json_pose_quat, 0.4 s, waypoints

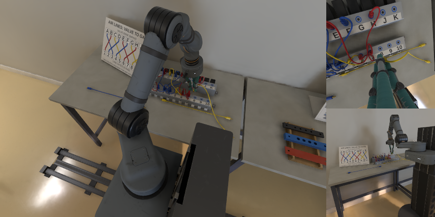R 0 -528 134, -16 -12 -98, -88 -43 20, 17. Base. Camera -36 100 796, 19 -54 -82, -95 -32 0
{"arm": {"position": [0.000, -0.528, 0.134], "rotation": [0.096, 0.844, -0.526, -0.036], "gripper": 0.017}, "base": [0.000, 0.000, 0.000]}

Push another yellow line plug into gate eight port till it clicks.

{"arm": {"position": [-0.013, -0.539, 0.096], "rotation": [0.153, 0.852, -0.491, -0.098], "gripper": 0.000}}
